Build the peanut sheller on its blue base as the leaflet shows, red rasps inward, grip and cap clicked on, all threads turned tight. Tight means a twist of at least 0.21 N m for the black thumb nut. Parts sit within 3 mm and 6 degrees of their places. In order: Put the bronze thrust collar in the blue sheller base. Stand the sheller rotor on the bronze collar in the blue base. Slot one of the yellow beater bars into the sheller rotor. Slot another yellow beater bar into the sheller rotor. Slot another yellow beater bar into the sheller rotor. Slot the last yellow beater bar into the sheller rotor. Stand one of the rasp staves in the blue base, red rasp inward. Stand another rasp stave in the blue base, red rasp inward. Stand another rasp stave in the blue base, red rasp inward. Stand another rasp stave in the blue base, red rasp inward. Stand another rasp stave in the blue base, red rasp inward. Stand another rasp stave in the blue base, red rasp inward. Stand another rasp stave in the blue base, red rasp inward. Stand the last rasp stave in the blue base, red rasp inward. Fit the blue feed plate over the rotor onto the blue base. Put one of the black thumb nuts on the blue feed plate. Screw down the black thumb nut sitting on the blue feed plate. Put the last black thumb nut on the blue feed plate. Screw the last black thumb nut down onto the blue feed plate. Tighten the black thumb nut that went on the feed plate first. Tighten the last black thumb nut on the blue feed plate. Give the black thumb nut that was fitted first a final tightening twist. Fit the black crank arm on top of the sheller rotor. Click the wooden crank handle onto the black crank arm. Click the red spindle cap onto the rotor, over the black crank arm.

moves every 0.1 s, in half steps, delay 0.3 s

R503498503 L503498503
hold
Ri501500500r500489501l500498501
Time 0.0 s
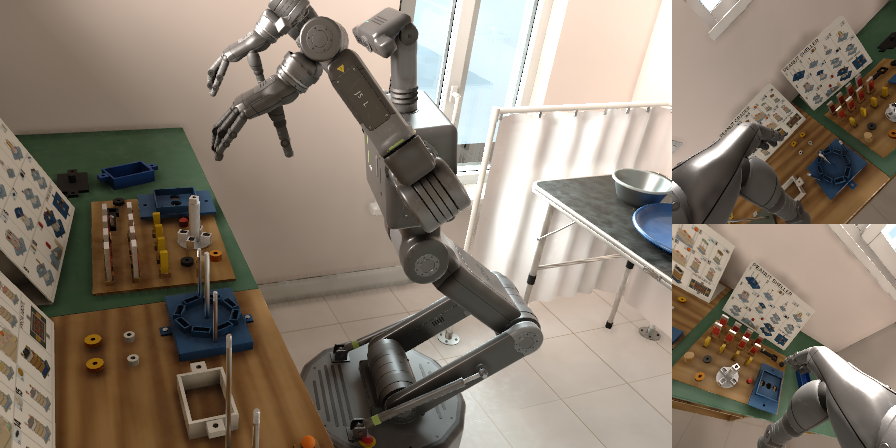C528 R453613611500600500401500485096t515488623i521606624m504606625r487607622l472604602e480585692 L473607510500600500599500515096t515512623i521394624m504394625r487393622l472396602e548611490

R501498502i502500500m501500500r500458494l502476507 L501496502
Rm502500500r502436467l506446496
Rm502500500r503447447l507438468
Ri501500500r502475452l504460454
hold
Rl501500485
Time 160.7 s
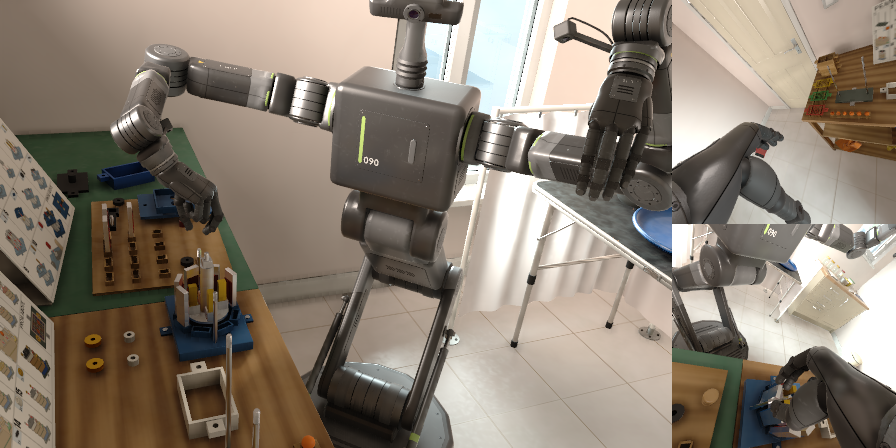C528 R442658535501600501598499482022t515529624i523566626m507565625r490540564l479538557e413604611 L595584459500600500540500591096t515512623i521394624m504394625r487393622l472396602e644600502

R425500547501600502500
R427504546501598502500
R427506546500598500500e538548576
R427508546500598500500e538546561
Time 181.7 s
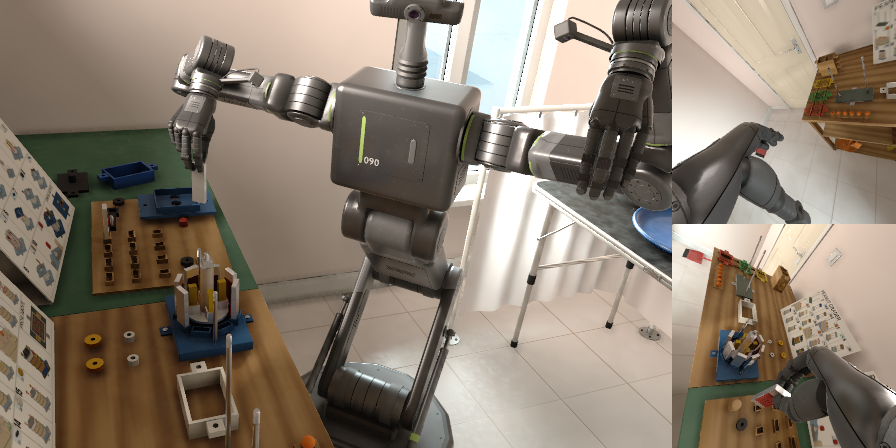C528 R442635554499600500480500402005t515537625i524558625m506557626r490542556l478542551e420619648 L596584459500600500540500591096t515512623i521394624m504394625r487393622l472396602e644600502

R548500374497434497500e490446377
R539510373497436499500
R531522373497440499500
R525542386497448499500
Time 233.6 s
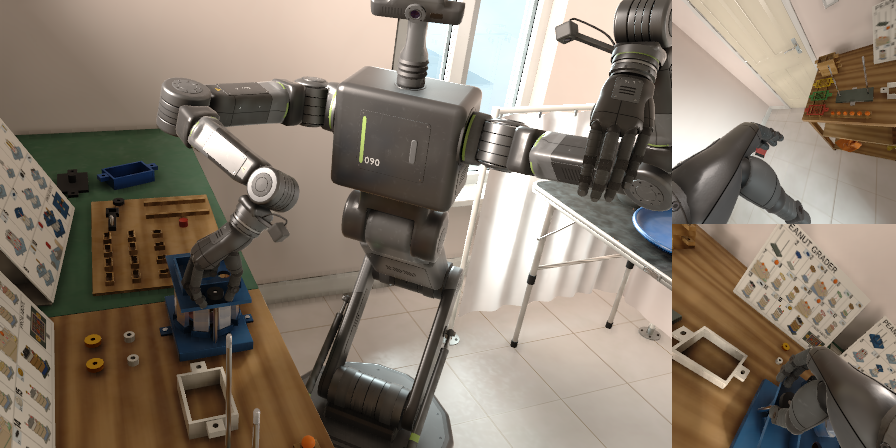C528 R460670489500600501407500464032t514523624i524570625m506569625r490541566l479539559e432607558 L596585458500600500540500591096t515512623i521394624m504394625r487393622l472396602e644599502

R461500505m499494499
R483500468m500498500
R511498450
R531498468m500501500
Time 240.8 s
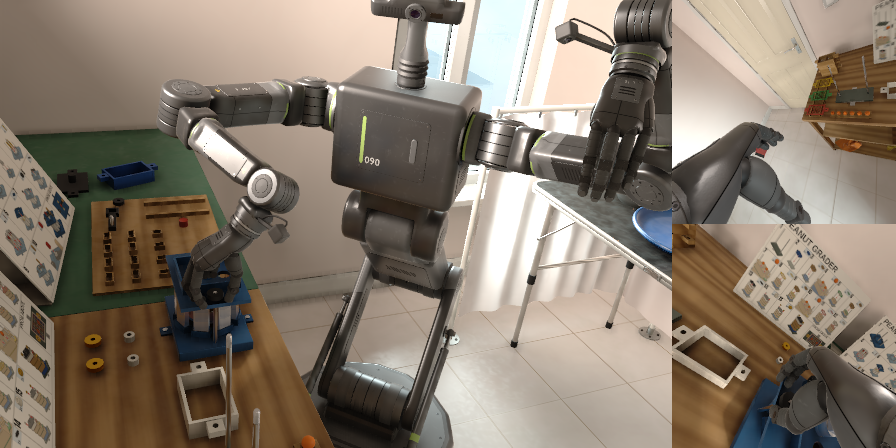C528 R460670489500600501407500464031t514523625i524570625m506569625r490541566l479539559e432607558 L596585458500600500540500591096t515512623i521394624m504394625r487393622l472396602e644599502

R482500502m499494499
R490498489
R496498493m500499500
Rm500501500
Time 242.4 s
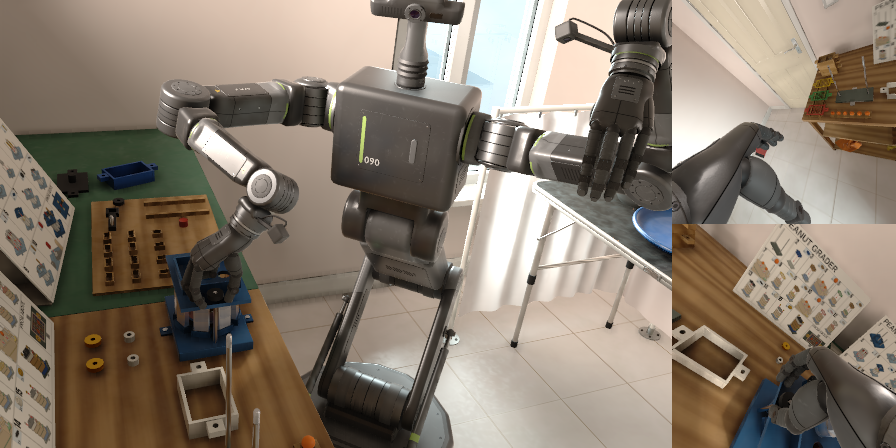C528 R460670489500600501407500464031t515524625i524569625m506570625r490541566l479539559e432607558 L596585458500600500540500591096t515512623i521394624m504394625r487393622l472396602e644599502

R461500505m500494499e487494517
R483500468m500498500
R510498448
R531498468t503505499m500501500
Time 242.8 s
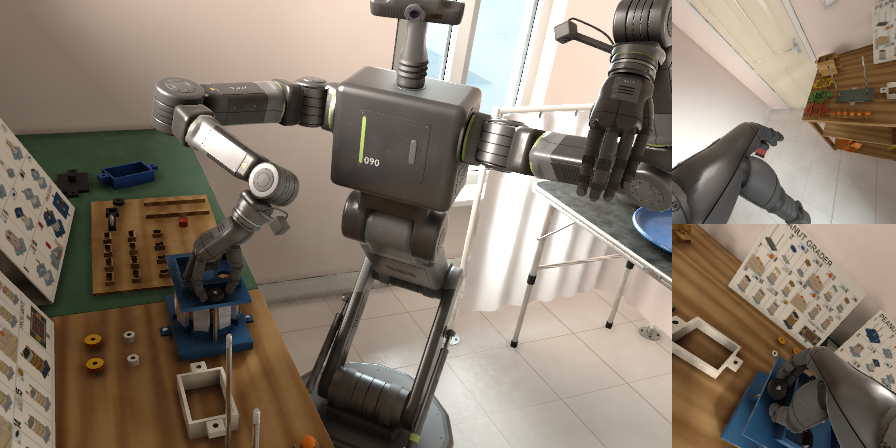C528 R458670496500600500407500464032t515524625i524571626m506570625r490541566l479539559e429608562 L595584459500600500540500591096t515512623i521394624m504394625r487393622l472396602e644599502

R535498505
R516498541
R488496553t500500501
R466500537t500499501m499494499
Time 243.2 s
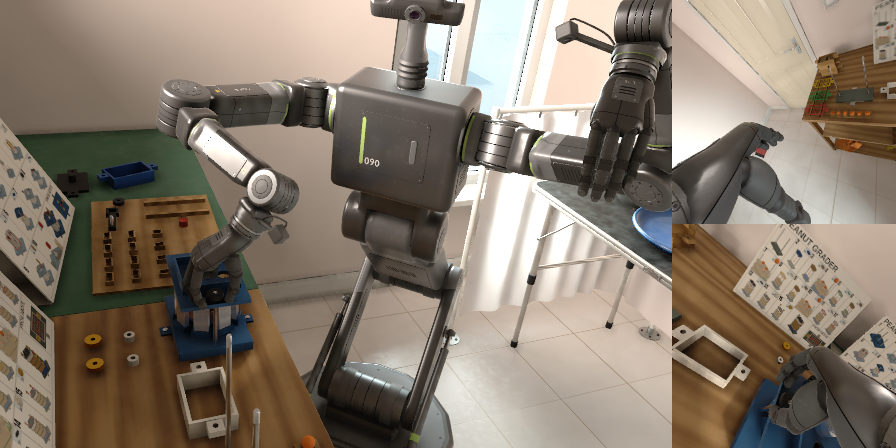C528 R460670489500600501407500464032t515523624i524570625m506569625r490541566l479539559e432607558 L596585458500600500540500592096t515512623i521394624m504394625r487393622l472396602e644600502

R463500504t500499500m499494498
R483500468m500498500e512498485
R510498448e530494464
R531498468t503504500m500501501
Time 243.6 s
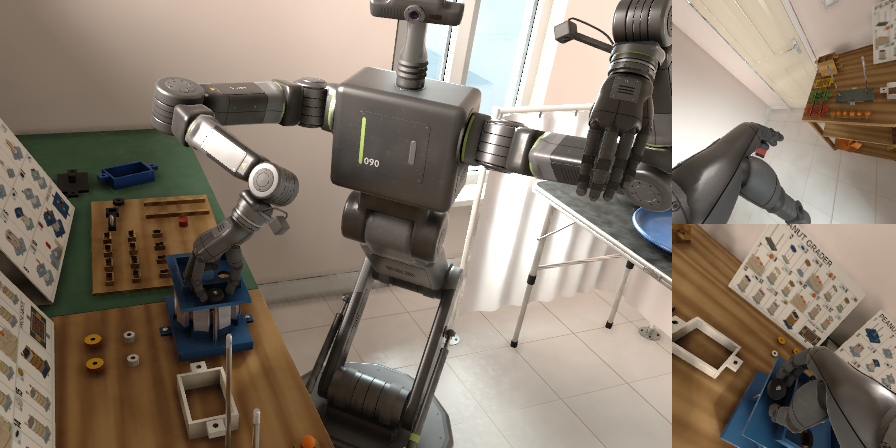C528 R458670496500600500407500464032t515524625i524570626m507570626r490541566l479539559e429607562 L595584459500600500540500591096t515512623i521394624m504394625r487393622l472396602e644599502

R535498505t503506500m500501500
R516500541t501502500
R490498552
R477500533m499495499
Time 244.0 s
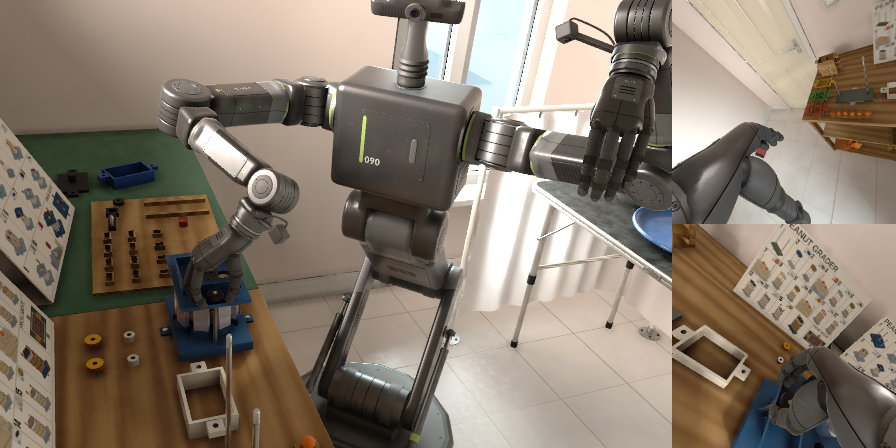C528 R460671489500600501407500464032t515523624i524569625m506569626r490541566l479539559e432607558 L596585458500600500540500591096t515512623i521394624m504394625r487393622l472396602e644599502

R482500502m499493498
R490498489m500498499
hold
hold
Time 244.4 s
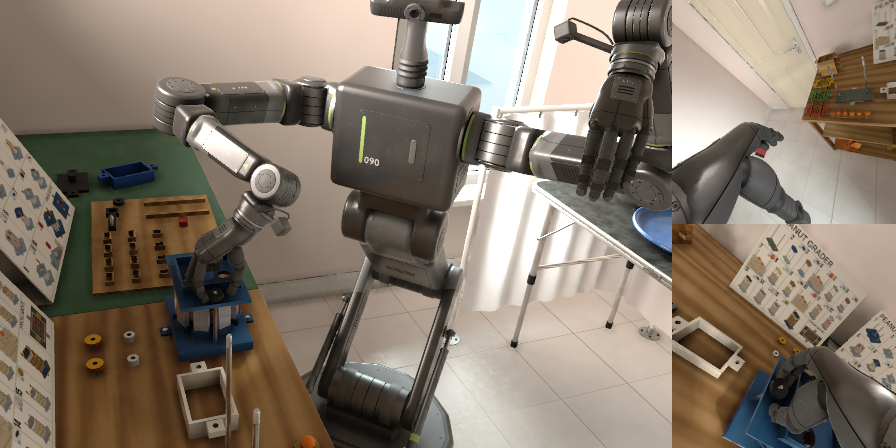C528 R459670495500600500407500464032t515524624i524572626m506571626r490541566l479539559e429607561 L595584459500600500540500591096t515512623i521394624m504394625r487393622l472396602e644599502

hold
hold
hold
Rt500497500i500503500m500503501
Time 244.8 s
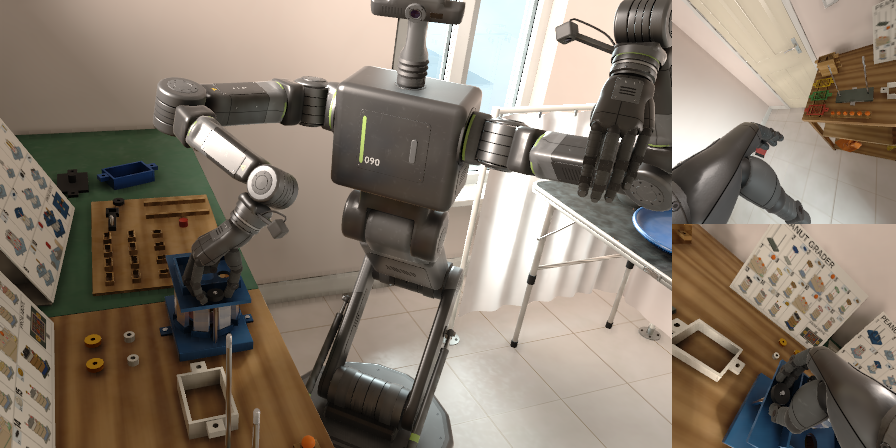C528 R458670494500600500407500464030t515524624i524570625m507569625r490541566l479539559e430607561 L596585458500600500540500592096t515512623i521394624m504394625r487393622l472396602e644599502

Rt500495500i500505500m500505501
hold
Rm500503500
hold
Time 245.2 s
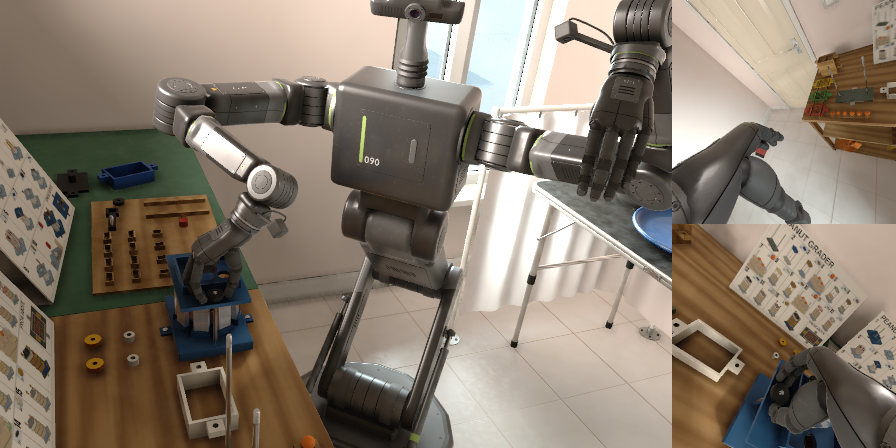C528 R458670494500600500407500464033t515523624i524571625m507571625r490541566l479539559e430607561 L596584459500600500540500591096t515512623i521394624m504394625r487393622l472396602e644599502

hold
R499494503
R499468503
R499436503
R499414503e499452511
R495412510t500499500i500501500m500501500
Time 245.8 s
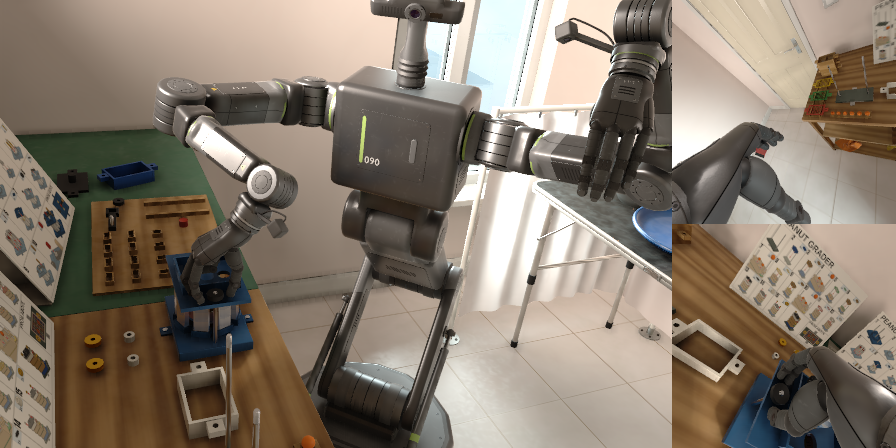C528 R458670494500600500407500464040t515519624i524574625m507575626r490541566l479539559e430607561 L596584459500600500540500591096t515512623i521394624m504394625r487393622l472396602e644599502

R479436532500504500500
R462464562500508500500
R443490589500510500500
R431502608500512500500
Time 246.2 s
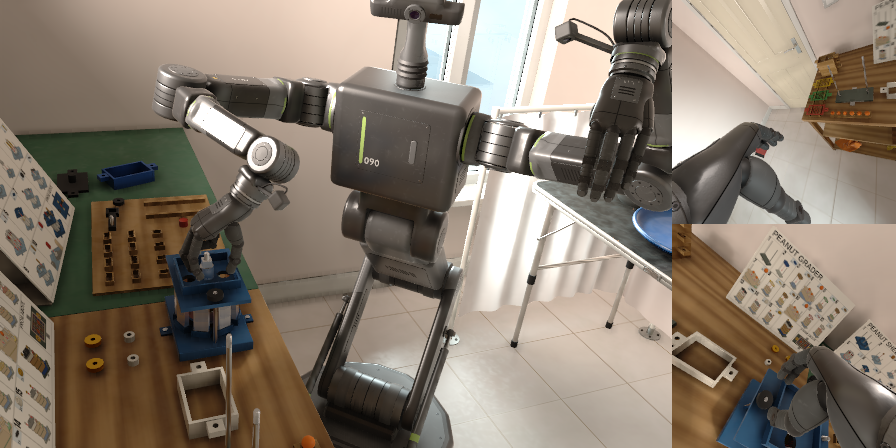C528 R458656494500600500407500464041t515519624i524575625m507575626r490541566l479539559e429600563 L596585459500600500540500592096t515512623i521394624m504394625r487393622l472396602e644600502

R426510618500514500500e447512613
R427514620502514499500e453514624
R428518617502514499500e463524627
R426522618502514499500e473532634
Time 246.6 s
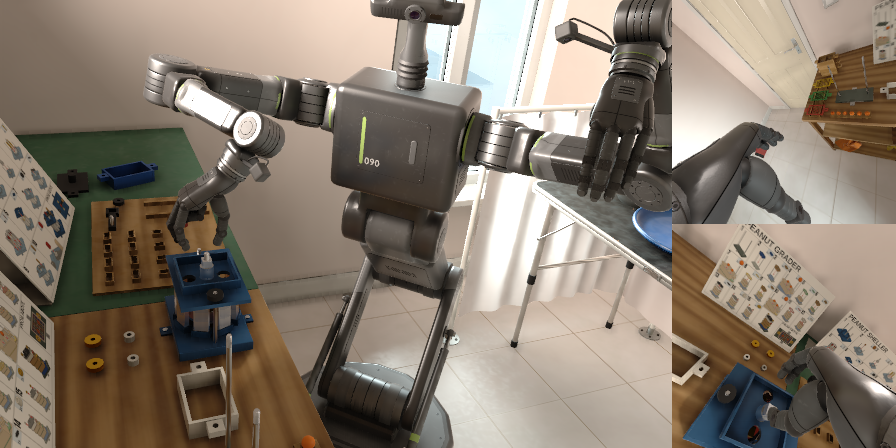C528 R448652510500600500405500470042t515519624i524575625m507575626r490541566l479539559e421599578 L596584459500600500540500591096t515512623i521394624m504394625r487393622l472396602e644599502

R427522615500514500500
R428524613500514500500
R427526615503514501500
R427526615503514501500
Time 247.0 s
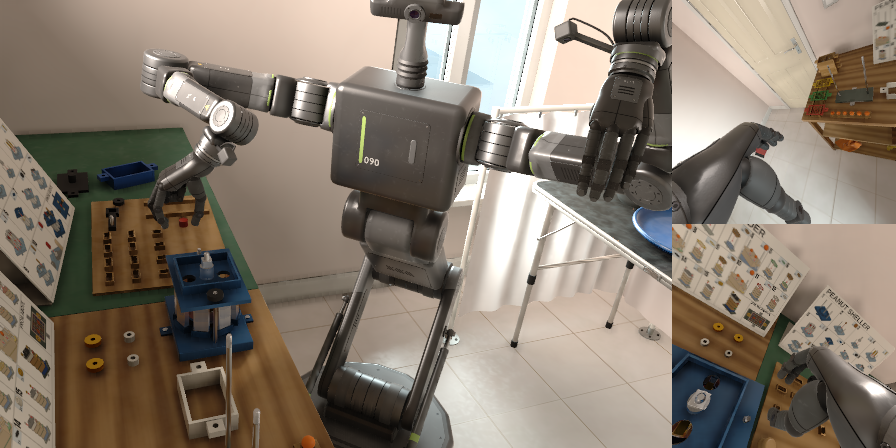C528 R433655534500600500402500480042t515519624i524575625m507575626r490541566l479539559e413604604 L596584459500600500540500591096t515512623i521394624m504394625r487393622l472396602e644599502

R427528615500514500500
R428530613500514500500
R428530613500514500500e569546629
R428530613501514502500e576544612
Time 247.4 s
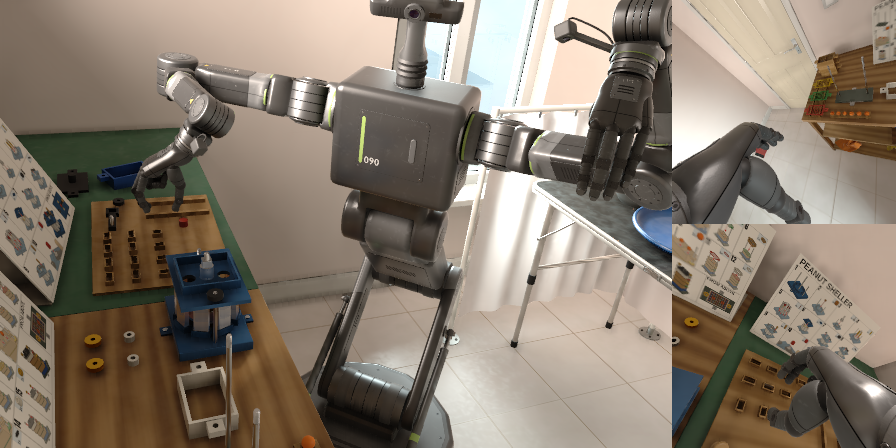C528 R418661557500600500401500489042t515519624i524575625m507575626r490541566l479539559e415613634 L595584459500600500540500591096t515512623i521394624m504394625r487393622l472396602e644599502

R428532613501514502500e580540600
R430534610500514500500
R428538613500514500500
R430536610501514502500
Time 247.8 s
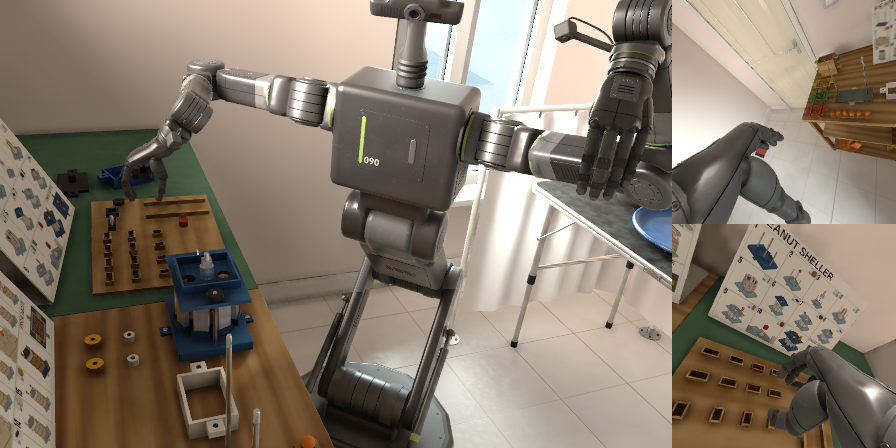C528 R404667581500600500400500499042t515519624i524575625m507575626r490541566l479539559e428623660 L596584459500600500540500591096t515512623i521394624m504394625r487393622l472396602e644599502

R430538610501514502500e562512547
R431542608501514502500e551516533
R435548600500512500500e537512521
R440550592500512500500e526508514
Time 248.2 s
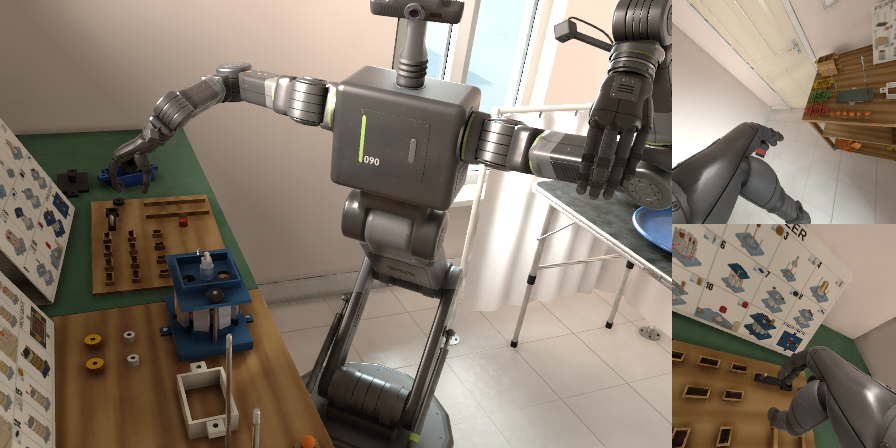C528 R390675604500600500400500508042t515519624i524575625m507576626r490541566l479539559e444626676 L596584459500600500540500591096t515512623i521394624m504394625r487393622l472396602e644599502

R457546565501508502500e515508508
R475542538501506502500
R489528512
R496514501
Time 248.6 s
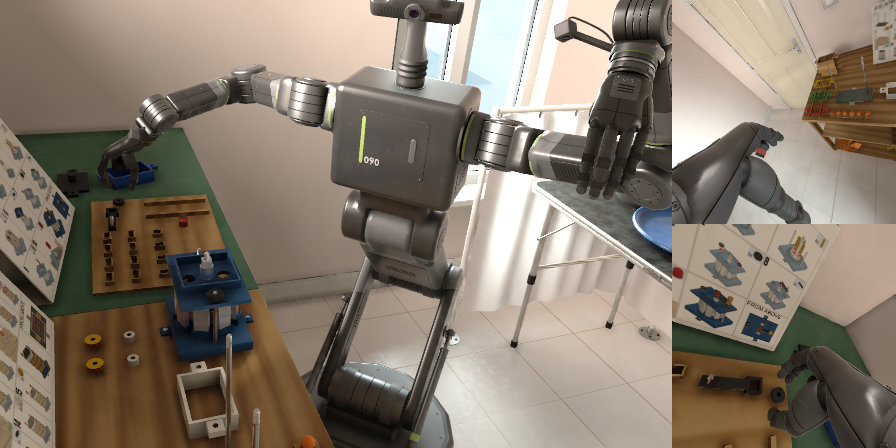C528 R376684625501600499401501517042t515519624i524575625m507576626r490541566l479539559e452629681 L596584460500600500540500591096t515512623i521394624m504394625r487393622l472396602e644599502

R499506496
hold
R501500497
hold
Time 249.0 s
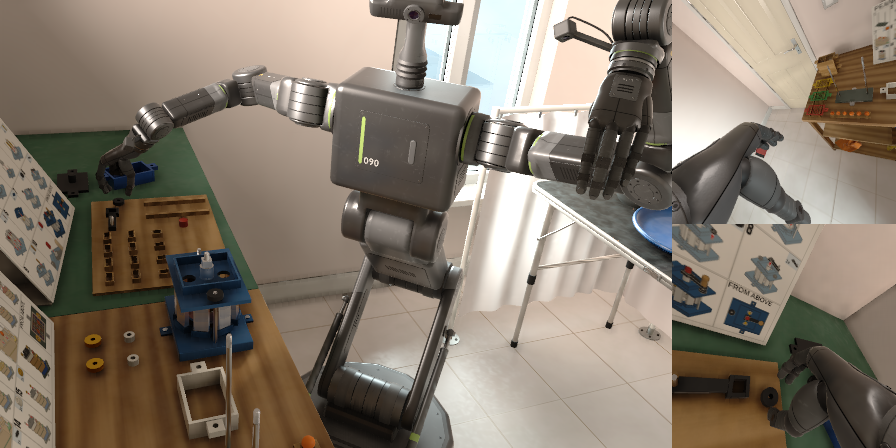C528 R373691630500600500402500520042t515519624i524575625m507576626r490541566l479539559e453630681 L595584459500600500540500591096t515512623i521394624m504394625r487393622l472396602e644600502

hold
hold
hold
hold
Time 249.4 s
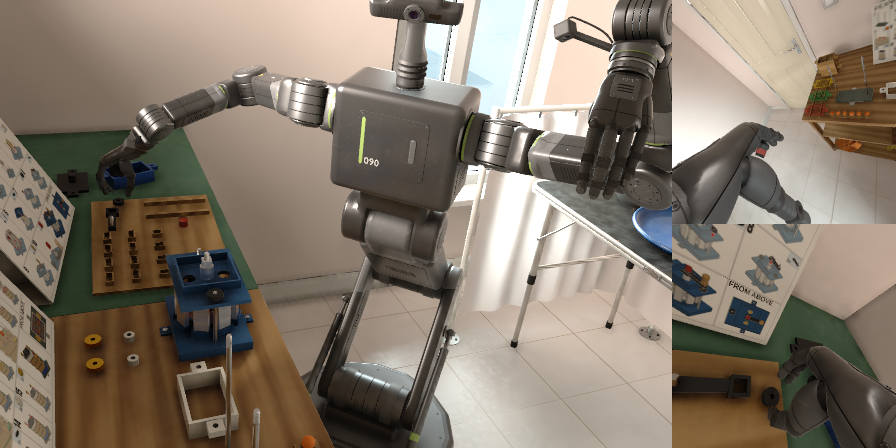C528 R373691630500600500402500520042t515519624i524575625m507576626r490541566l479539559e453630681 L596584460500600500540500591096t515512623i521394624m504394625r487393622l472396602e644600502

R500498494
hold
R500500494
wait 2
R499498498
R499502498
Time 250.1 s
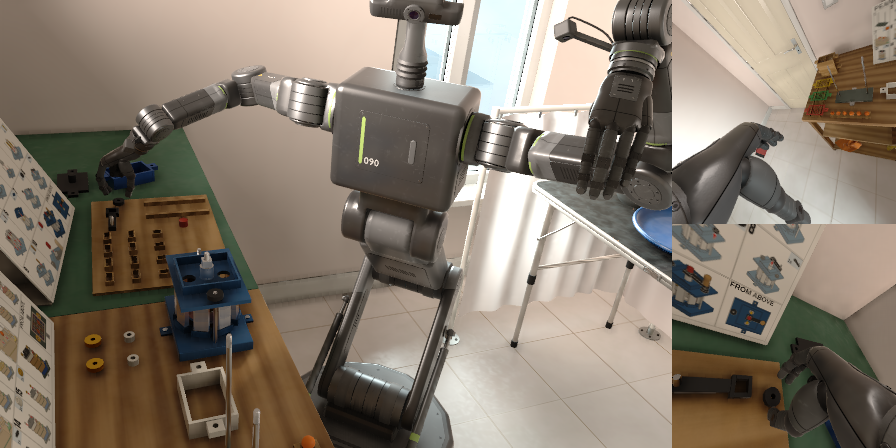C528 R373691630500600500402500520042t515519624i524575625m507576626r490541566l479539559e452630681 L596584459500600500540500591096t515512623i521394624m504394625r487393622l472396602e644600502

R499518498502500499500
R497532499
R497532499
R500522500
R502510499
hold
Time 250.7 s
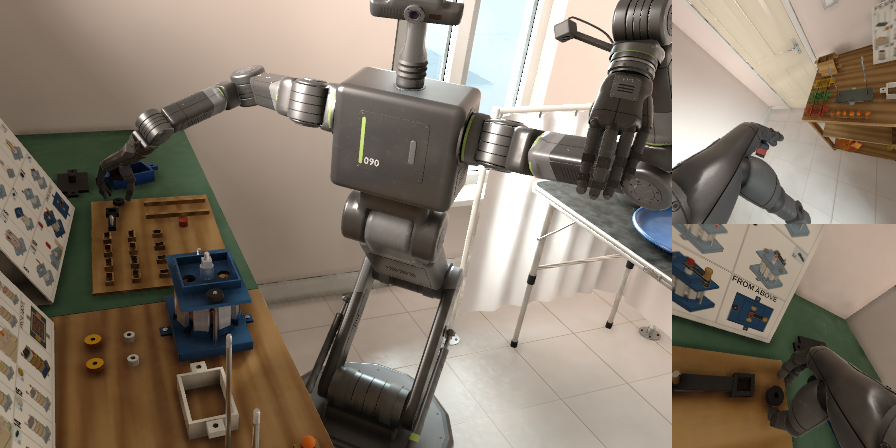C528 R373695630500600500402500520042t515519624i524575625m507576626r490541566l479539559e451630680 L596584460500600500540500591096t515512623i521394624m504394625r487393622l472396602e644600502

hold
Rt500504500i500496500m500496500
Rt500505500i500495500m500494500
Rt500505500i500495500
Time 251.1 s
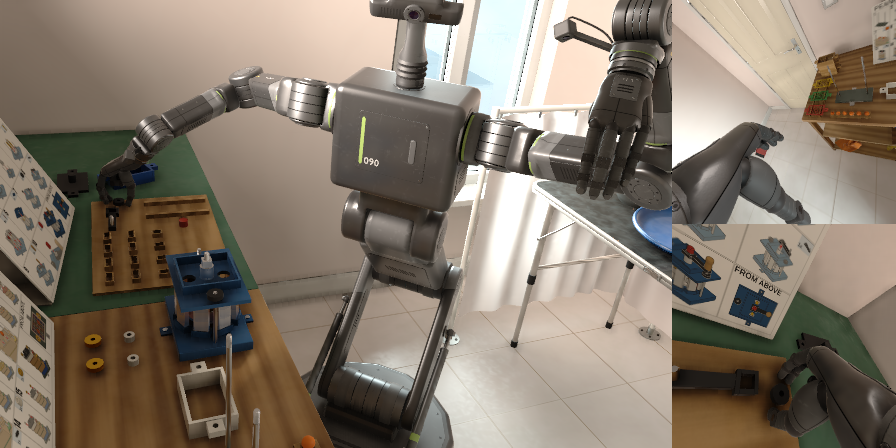C528 R373698630500600500402500520042t515519624i524575625m507576626r490541566l479539559e451631680 L596584460500600500540500591096t515512623i521394624m504394625r487393622l472396602e644600502

Rt500504500i500495500m500494500
Rt500504500i500495500m500494500
Rt500504500i500495500m500494500
Rt500504500i500495500m500494500
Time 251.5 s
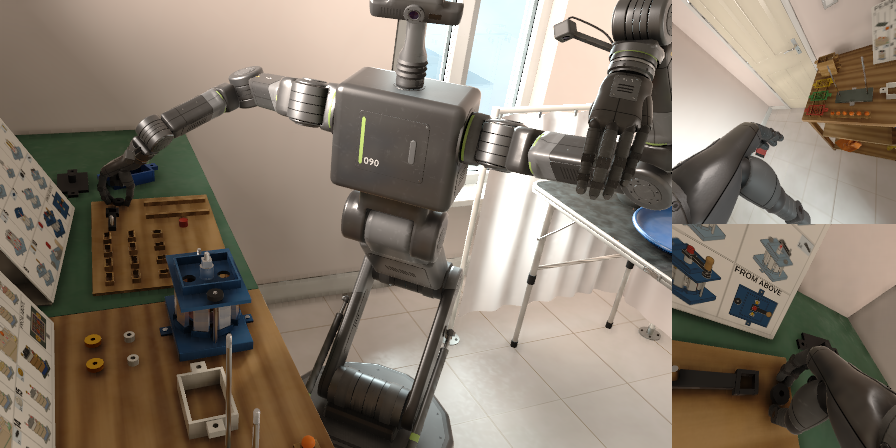C528 R373698630500600500402500520032t515523624i524570625m507570626r490541566l479539559e451631680 L596584460500600500540500591096t515512623i521394624m504394625r487393622l472396602e644600502

Rt499500500i500494500m500499500
Rt500503499i500498499m500498499
Rt501511497i499496498m499494497r500500498l500501499
Rt502520494i499494497m499491496r500500497l500500497
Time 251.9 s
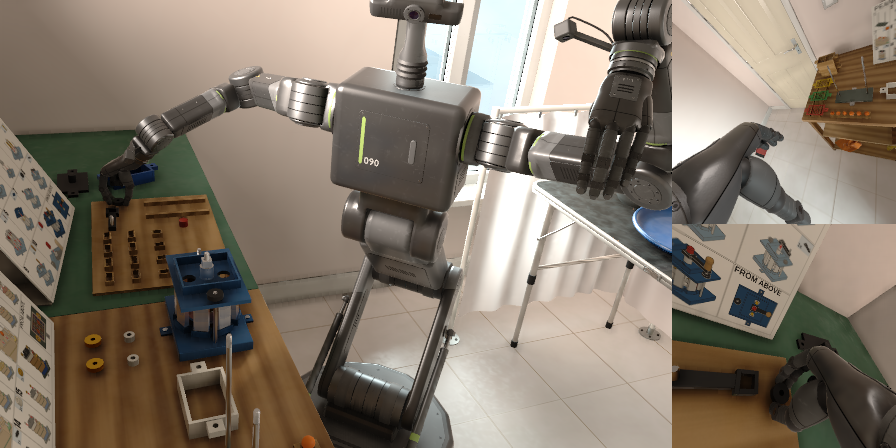C528 R373698630500600500402500520025t516526625i524565626m507565626r490541566l479539559e451631680 L596584460500600500540500591096t515512623i521394624m504394625r487393622l472396602e644600502

Rt502520495i499492498l501500497
Ri499491498r500500497l501500497
Rm500491497r500500497l501501497
Rt501517495i498490497
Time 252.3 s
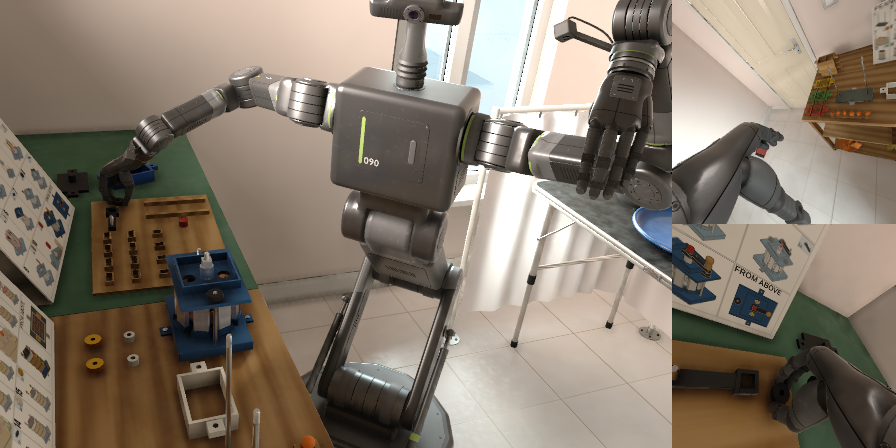C528 R373698630500600500402500520022t516528624i524565625m506564625r490541564l479539557e451631680 L596584460500600500540500591096t515512623i521394624m504394625r487393622l472396602e644600502

Rr500500497l500500498
Rl500500498
hold
R504482492500498500500r500501497l500501498e505502503
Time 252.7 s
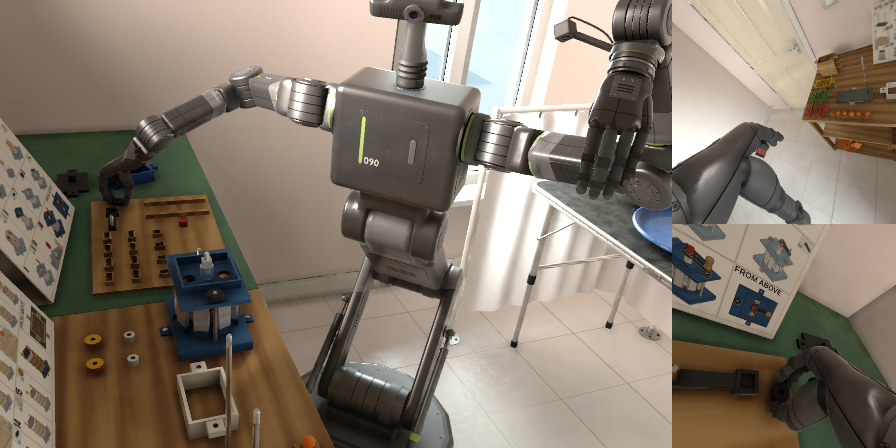C528 R373698630500600500402500520021t516528624i524565625m506564625r490541561l479540554e451631680 L596584460500600500540500591096t515512623i521394624m504394625r487393622l472396602e644600502

R509460484e506496504
R527442461500494500500e503494503
R546438431500488500500
R564440409500484500500t501519494i499490497r500501499l500501499
R571444398502484499500t501520494i499489497m500490496
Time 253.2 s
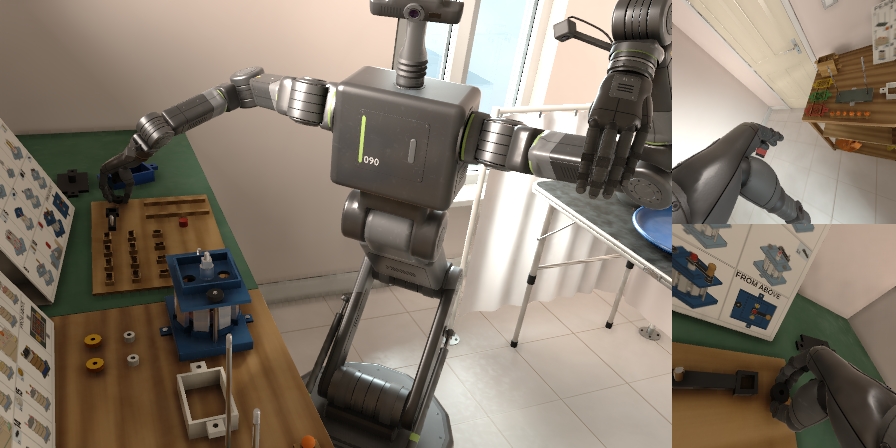C528 R374694629500600500402500519021t516528624i523565625m506564625r490541557l479540552e452631680 L595584460500600500540500591096t515512623i521394624m504394625r487393622l472396602e644599502

R574450395502484499500e459492474
R574452393499484498500r500501499e450494464
R575456392499482498500e442496454
R575458392499482498500
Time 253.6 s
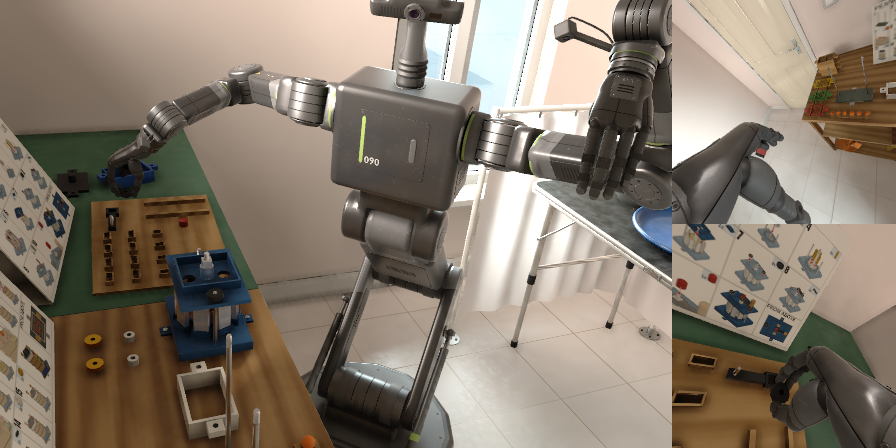C528 R385683613500600500400500510021t516528624i524564625m506564625r490542556l478541551e449628679 L596584459500600500540500591096t515512623i521394624m504394625r487393622l472396602e644599502

R577462392500482500500
R577462390500484500500
R577464390499482498500
R575466392499482498500
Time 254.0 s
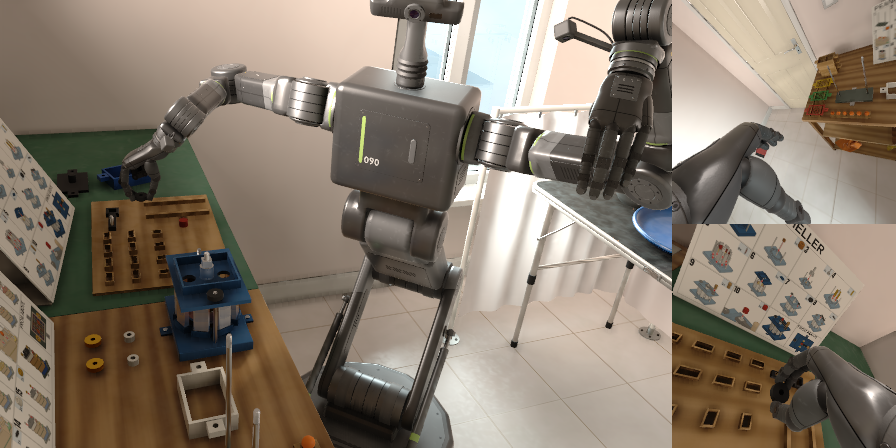C528 R401674591500600500400500498021t515528624i524564625m507564625r490543556l478541550e437627670 L596584459500600500540500591096t515512623i521394624m504394625r487393622l472396602e644600502

R577468392500482500500
R577470392500482500500
R579474391501482497500e461444348 Le500502500
R579476391501482497500e478444347
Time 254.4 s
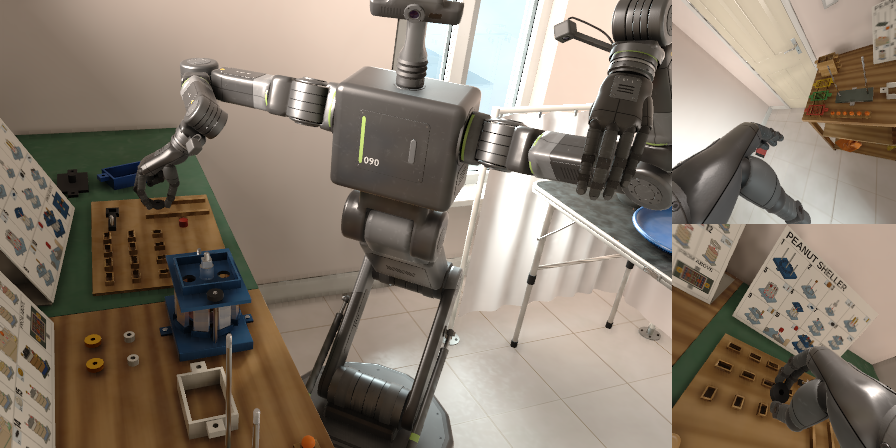C528 R416666569500600500401500486021t515528624i524564625m507564625r490543556l478541550e421619650 L595584459500600500540500591096t515512623i521394624m504394625r487393622l472396602e644599502

R576482394500484500500e494446352
R574492401498484501500
R557506424497488499500
R536520452499492498500
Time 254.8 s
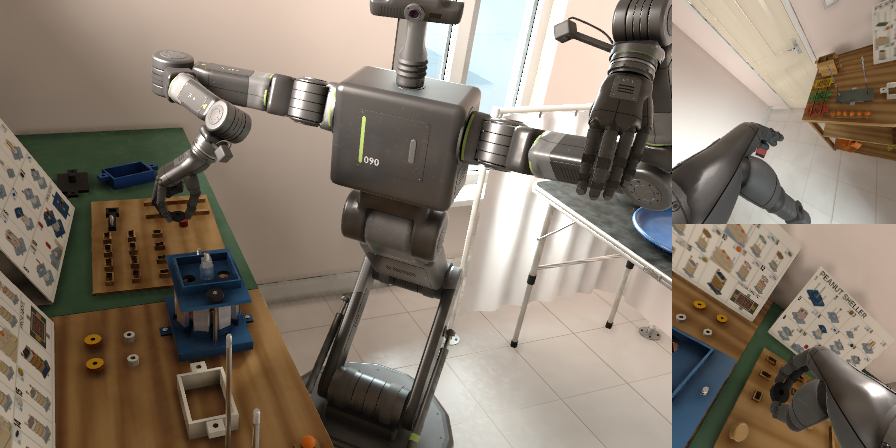C528 R432661547500600501404500473021t515528624i524564625m507564625r490543556l478541550e412608619 L595584459500600500540500591096t515512623i521394624m504394625r487393622l472396602e644599502

R516522478499496498500
R504514494
R499506503
R499504503
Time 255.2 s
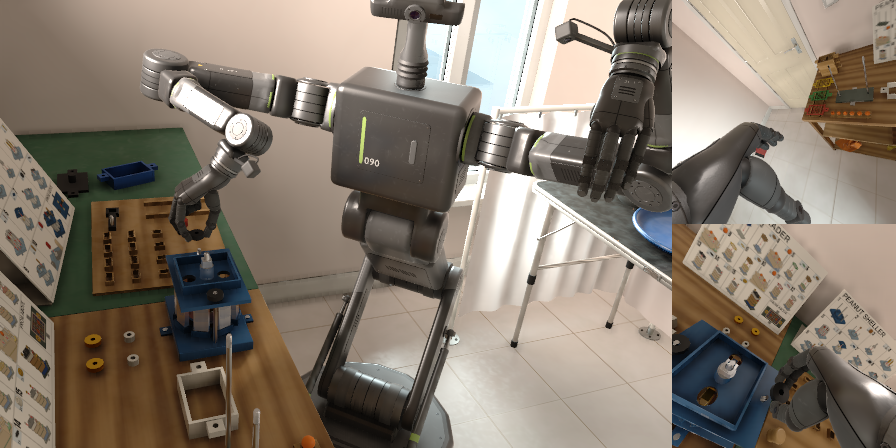C528 R444662531500600501406500466021t515528624i524564625m507564625r490543556l478541550e414603597 L596585459500600500540500591096t515512623i521394624m504394625r487393622l472396602e644600502

Rt502520493
hold
R499500503
hold
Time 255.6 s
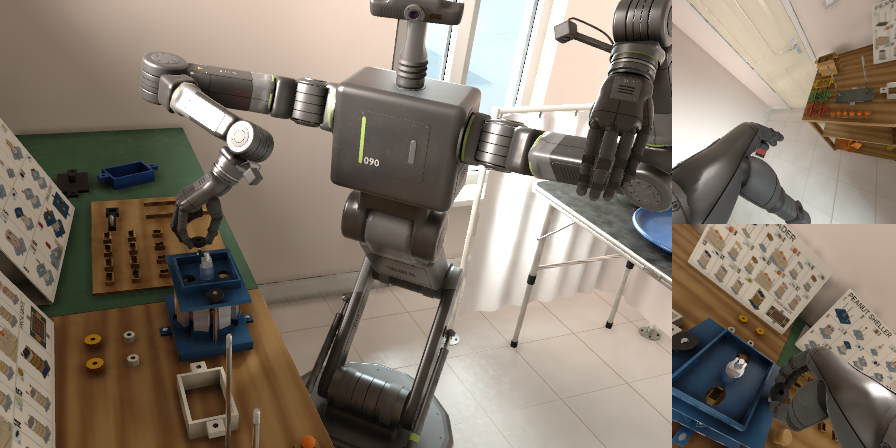C528 R444664530500600500406500465021t515528624i524564625m507564625r490543556l478541550e414604595 L596584459500600500540500591096t515512623i521394624m504394625r487393622l472396602e644600502

hold
hold
hold
hold
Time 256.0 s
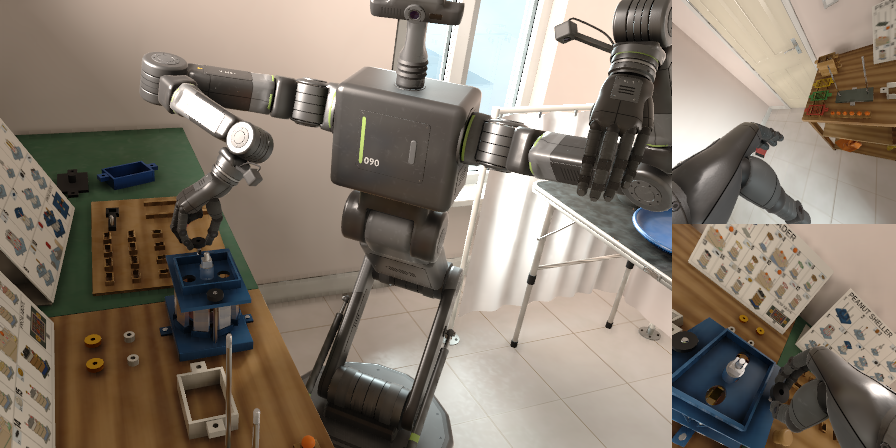C528 R444665530500600500406500465021t516528624i524564625m507564625r490543556l478541550e414604595 L596584459500600500540500591096t515512623i521394624m504394625r487393622l472396602e644600502

R499498504
hold
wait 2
R503502503499498503500
R504504505497498505500
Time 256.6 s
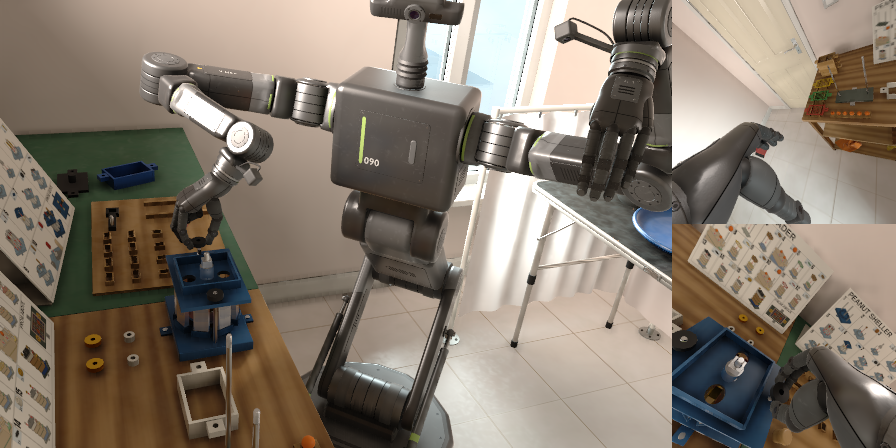C528 R444665530500600500406500465021t516528624i524564625m507564625r490543556l478541550e414604596 L596584459500600500540500591096t515512623i521394624m504394625r487393622l472396602e644600502

R503506503
R499506503
R497506503
R497504503t503520494i498489496m499491496
R497504503
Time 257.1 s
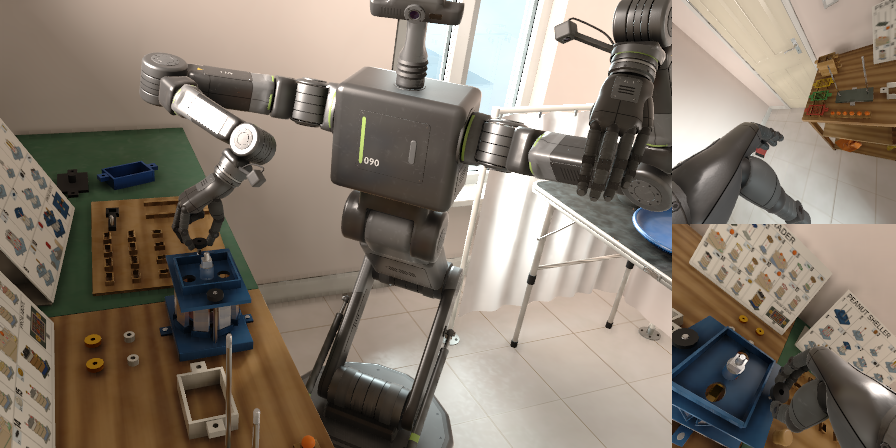C528 R445666530498600499407498464021t516528624i524564625m507564625r490543556l478541550e414605595 L596584459500600500540500591096t515512623i521394624m504394625r487393622l472396602e644600502

R497504503
R499506503
R501510502
hold
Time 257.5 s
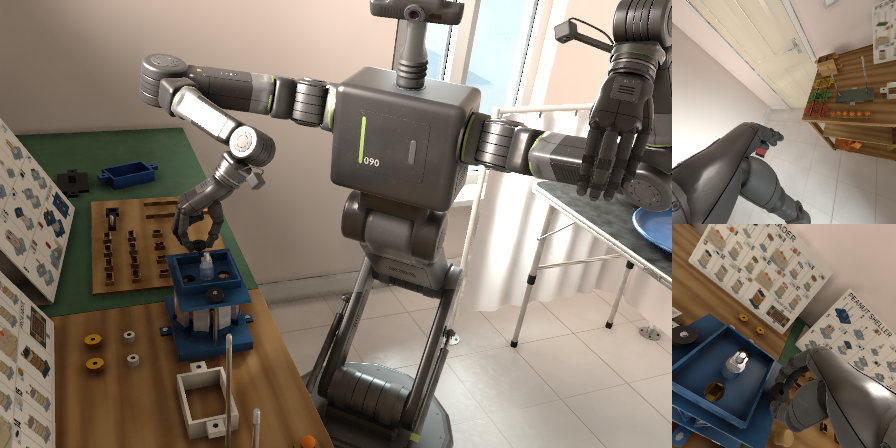C528 R444667531498600499407498464021t516528624i524564625m506563625r490543556l478541550e414605595 L596584459500600500540500591096t515512623i521394624m504394625r487393622l472396602e644600502

R500502500
hold
hold
hold
